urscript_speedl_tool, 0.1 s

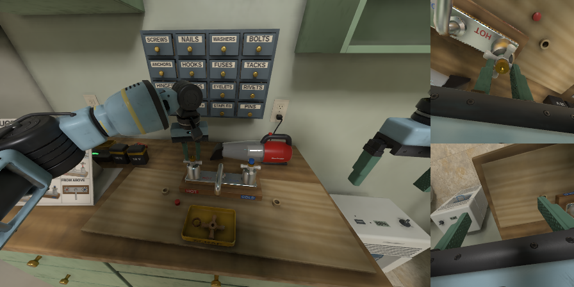R 340 212 197, 0 100 -1, -99 0 12, 110. L -80 307 400, -1 100 1, -99 -1 -15, 28. Base. Head 7 32. Camera 456, 0 54 84, 100 0 0

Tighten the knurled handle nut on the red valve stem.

speedl(in_tool([0.000, 0.000, 0.000, 0.00, 0.00, 0.00]), a=5) # right
rq_move(0) # right
speedl(in_tool([0.000, 0.000, 0.000, -0.04, 0.01, -2.07]), a=5) # left
rq_move(190) # left
set_base([0.000, 0.000, 0.00])
set_head([0.00, 0.00])
